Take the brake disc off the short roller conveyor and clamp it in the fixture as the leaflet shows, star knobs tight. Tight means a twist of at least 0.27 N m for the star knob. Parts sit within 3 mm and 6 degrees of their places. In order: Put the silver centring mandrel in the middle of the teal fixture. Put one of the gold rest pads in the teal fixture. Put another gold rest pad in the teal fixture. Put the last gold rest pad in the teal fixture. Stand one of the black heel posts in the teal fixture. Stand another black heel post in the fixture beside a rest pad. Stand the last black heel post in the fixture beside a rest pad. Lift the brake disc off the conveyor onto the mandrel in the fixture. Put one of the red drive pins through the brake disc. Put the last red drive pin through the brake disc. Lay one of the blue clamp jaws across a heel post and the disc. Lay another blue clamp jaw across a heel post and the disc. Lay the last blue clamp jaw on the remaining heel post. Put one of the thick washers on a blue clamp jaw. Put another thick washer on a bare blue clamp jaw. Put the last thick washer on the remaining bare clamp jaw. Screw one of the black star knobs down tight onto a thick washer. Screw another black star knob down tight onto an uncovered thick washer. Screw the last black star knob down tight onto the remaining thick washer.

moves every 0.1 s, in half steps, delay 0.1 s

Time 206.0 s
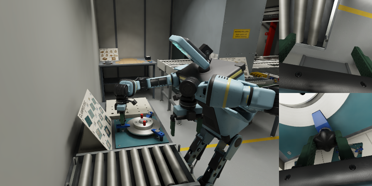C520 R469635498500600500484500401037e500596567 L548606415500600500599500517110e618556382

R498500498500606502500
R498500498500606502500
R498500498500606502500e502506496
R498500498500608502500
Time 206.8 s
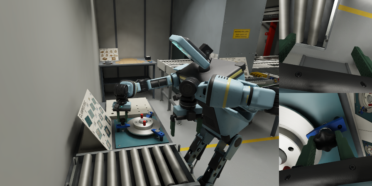C520 R469636498500600500400500506037e501599566 L548606415500600500599500517110e618555382

hold
R500500498500500502514
hold
hold
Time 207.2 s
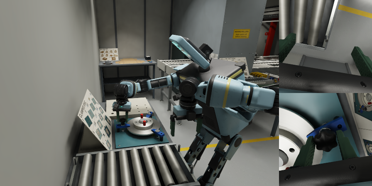C520 R469635497499600500400499507050e501599566 L548606415500600500599500517110e618555382

hold
R498500502500494500500
R498500502500458500500e496488504
R500500500502420500500
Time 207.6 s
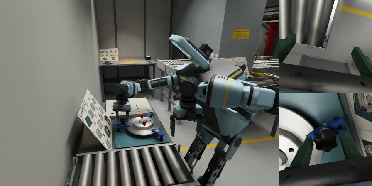C520 R469636497499600500400499501051e501599566 L548606415500600500599500517110e618555382

R500500500502404500500
R500500500500402500500
R500500502500402500500
R500500500500402500500e498488504
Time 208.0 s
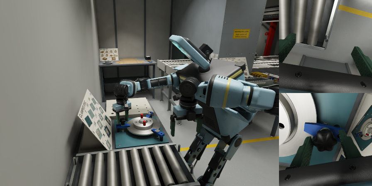C520 R469636497499600500425499434051e500597566 L548606415500600500599500517110e618556382

R500500500502402500500
R500500500502400500500
R500500500500400500500
R500498500500402500500
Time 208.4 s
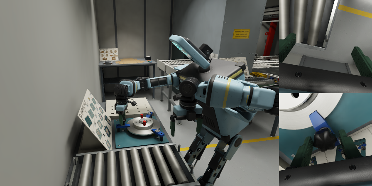C520 R469636497499600500500500400051e500595567 L548606415500600500599500517110e618556382

R500500500502400500500e498488502
R500500500502402500500
R500500500500402500500
R500500500500402500500
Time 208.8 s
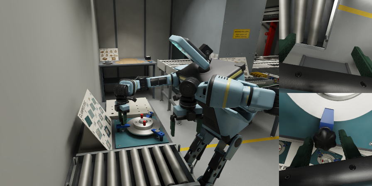C520 R469635497499600500562501422051e499594567 L548606415500600500599500517110e618556382

R500500500502402500500
R500500500502400500500e500488500
R500500500500400500500
R500500500500402500500
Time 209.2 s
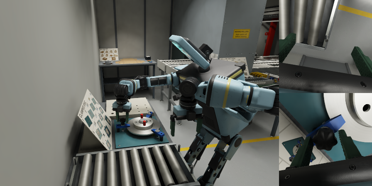C520 R469635497499600500600501496051e499592568 L548606415500600500599500517110e618555382

R500502500502402500500
R500500500502402500500
R500500500500400500500e498490502
R500500500500408500500
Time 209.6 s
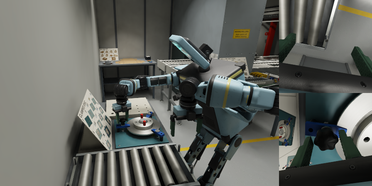C520 R469636497499600500581500558051e499592567 L548606415500600500599500517110e618556382

R500498500500444500500
R500498500500482500500
R500500500
hold
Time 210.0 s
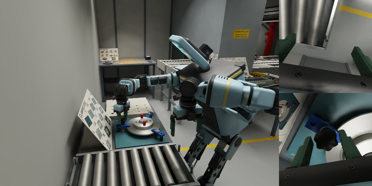C520 R469635497499600500556500583051e499591568 L548606415500600500599500517110e618556382

R500500500500500500473
hold
hold
hold
R498500498498508500500
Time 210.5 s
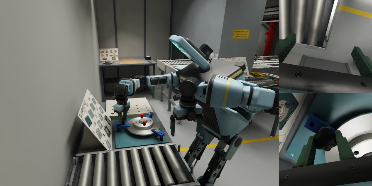C520 R469635498499600501556500583038e499591568 L548606415500600500599500517110e618556382

R498500498498542500500
R498500498498580500500
R498500498498596500500e500502500
R498500498498600500500
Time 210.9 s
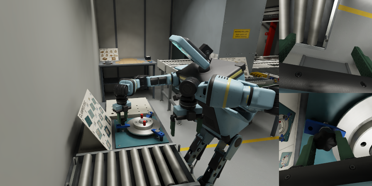C520 R469635498499600501584500554038e499591567 L548606415500600500599500517110e618556382

R500500498498600502500
R500500498498600502500
R500500498498598502500e500502500
R500500498498598502500
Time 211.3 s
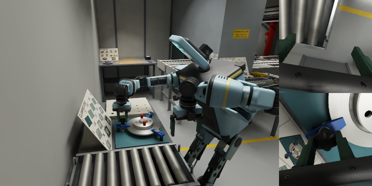C520 R469636498500600501598500481037e499593567 L548606415500600500599500517110e618556382

R500500498498600502500
R500500498498598502500
R500500498498598502500e500504502
R500500498500598502500
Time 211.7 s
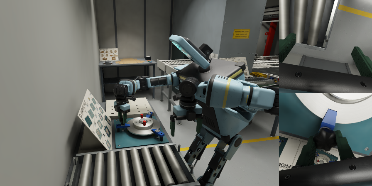C520 R469636498500600500558500419038e500594567 L548606415500600500599500517110e618555382

R500500498500598502500
R500500498500596502500
R500500498500584502500e500502500
R500500498500572502500
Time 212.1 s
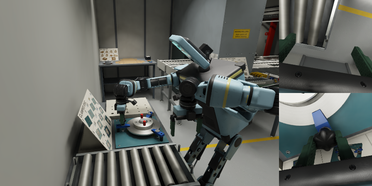C520 R469636498500600500489500401037e500595567 L548606415500600500599500517110e618555382

R500500498500562502500
R500500496500556502500
R500500496500548502500
R500500496500540502500
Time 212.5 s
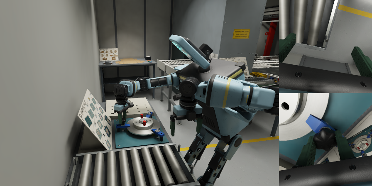C520 R469636498500600500447500415038e500596567 L548606415500600500599500517110e618555382

R500500496500524502500
hold
hold
R500500496498504500519
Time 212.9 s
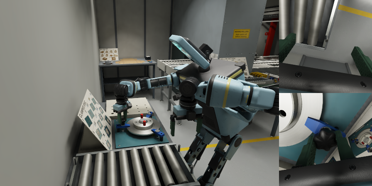C520 R469636498499600501437500422038e500597566 L548606415500600500599500517110e618555382

hold
R500500498500504500500
hold
R500496502
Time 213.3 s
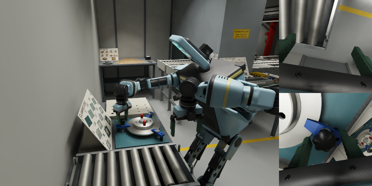C520 R469636497499600500436500424057e500597566 L548606415500600500599500517110e618555382

R502480502
R502460502e496474502
R500440502500498500500e494450502
R500428510500492500500e496442510
